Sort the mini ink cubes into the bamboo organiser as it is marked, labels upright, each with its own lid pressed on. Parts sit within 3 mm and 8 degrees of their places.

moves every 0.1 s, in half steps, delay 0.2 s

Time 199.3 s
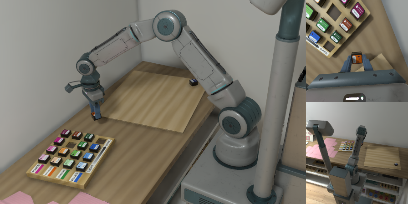C533 R426705540500600500443500582032e504608526

R432516403498438501500
R445518424498452501500
R463516449500466500500
R482510473500482500500
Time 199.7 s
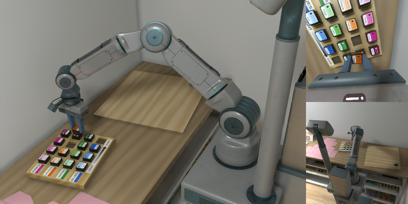C533 R413707521500600500414500551032e493616521

R493504490
R498500501
R500500500501500502500
R500500500
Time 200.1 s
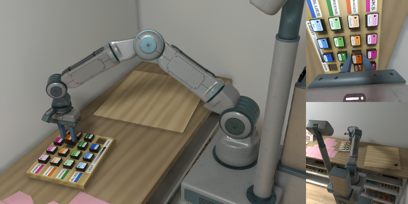C533 R406710511500600500405500532032e488620519

hold
hold
hold
R503508501
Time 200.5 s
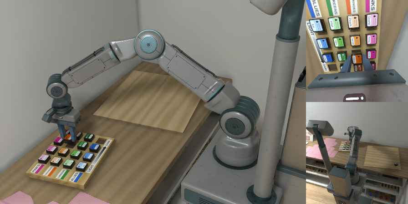C533 R406710511500600500405499531032e488620519

R503516501
R503522501
R500520500
R500516500
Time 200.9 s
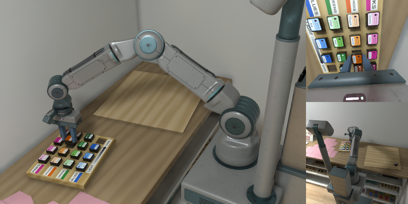C533 R406712512500600500405500532032e488620519

R500514500
R500512500e495510509
R500508500
R501504502
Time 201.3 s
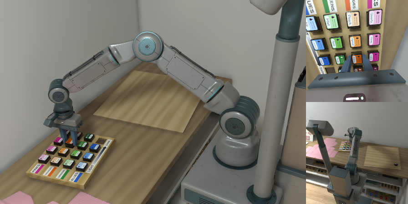C533 R406716512500600500405500532032e487622519

hold
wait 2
R500500500499500498510
R500500500499500498509
R500500500500500500500
